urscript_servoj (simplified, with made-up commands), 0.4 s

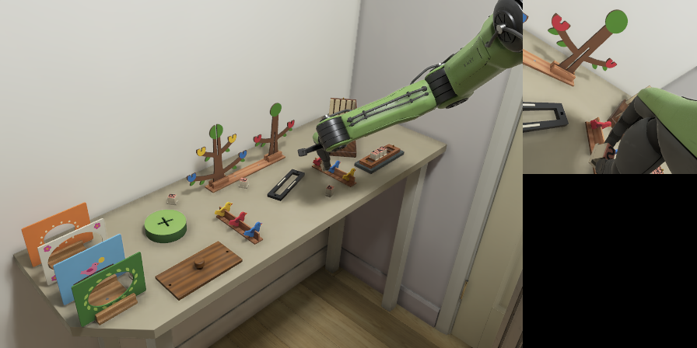R joints -18 47 87 -90 97, 241 -591 83, -27 -18 -95, -7 -98 21, 6, tips 15 31 124, 16 61 125, 7 44 63, -10 43 56. Torso joints 831. Base. Camera 707 549 818, -20 -82 -54, -97 23 2
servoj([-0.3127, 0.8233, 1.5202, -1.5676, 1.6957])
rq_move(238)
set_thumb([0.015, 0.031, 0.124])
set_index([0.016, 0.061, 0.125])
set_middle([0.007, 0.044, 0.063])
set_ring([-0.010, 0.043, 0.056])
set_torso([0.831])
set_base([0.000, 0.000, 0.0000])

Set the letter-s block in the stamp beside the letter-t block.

servoj([-0.5002, 0.9242, 1.6243, -1.4079, 1.7424])
rq_move(255)
set_thumb([0.017, 0.045, 0.119])
set_index([0.018, 0.047, 0.120])
set_middle([0.007, 0.045, 0.063])
set_base([0.000, 0.000, 0.0001])
